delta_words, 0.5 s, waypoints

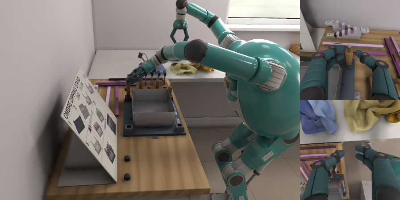R 194 421 1684, 0 100 1, 100 0 7, 26, tips 0 -22 145, 12 21 146, -12 21 146. L -93 513 1285, -82 57 -11, -11 3 99, 27, tips 0 22 145, 12 -22 147, -12 -22 147. Base. Camera 648, 1 44 90, 100 -3 0

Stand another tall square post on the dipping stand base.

R right 0 open 1t500500500i500501500m500500500 L right 12 up 88 away 20 tipaway 0 open 1t500500500i500500500m500500500 B500500500
